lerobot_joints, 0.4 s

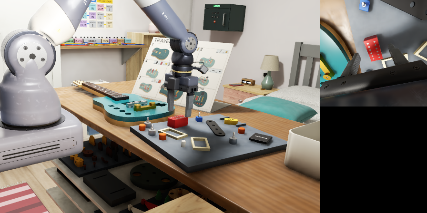R joints 8 45 88 0 47 -12, 516 -78 71, 0 0 -100, 7 -100 0, 71. Torso joints 526. Base. Camera -177 -809 354, 62 74 -26, 78 -63 4
{"j1.pos": 8.4, "j2.pos": 44.6, "j3.pos": 88.3, "j4.pos": -0.5, "j5.pos": 47.0, "j6.pos": -11.8, "grip.pos": 64, "t1.pos": 526.0, "forward.pos": 0.0, "left.pos": 0.0, "turn_left.pos": 0.0}

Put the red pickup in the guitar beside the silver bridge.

{"j1.pos": 8.5, "j2.pos": 46.5, "j3.pos": 89.2, "j4.pos": -0.4, "j5.pos": 44.3, "j6.pos": -11.9, "grip.pos": 43, "t1.pos": 526.0, "forward.pos": 0.0, "left.pos": 0.3, "turn_left.pos": 0.0}
